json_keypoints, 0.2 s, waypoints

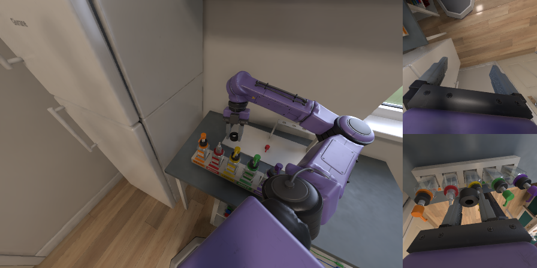R 336 -399 228, -24 16 -96, -86 -49 13, 38. L 379 249 533, 0 0 -100, 0 100 0, 94. Base. Head -38 46. Camera 114 -50 649, 55 -43 -72, -61 -79 0
{"right": {"points": [365.4, -418.5, 342.9, 361.4, -384.8, 224.2, 311.4, -413.1, 232.0]}, "left": {"points": [378.9, 249.2, 653.2, 379.1, 306.4, 533.3, 379.1, 192.4, 533.1]}, "base": [0.0, 0.0, 0.000], "head": [-0.661, 0.804]}

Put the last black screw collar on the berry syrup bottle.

{"right": {"points": [396.7, -381.1, 341.1, 379.2, -333.8, 228.9, 344.7, -374.8, 229.8]}, "left": {"points": [378.9, 249.5, 653.2, 379.0, 306.6, 533.2, 379.0, 192.6, 533.1]}}
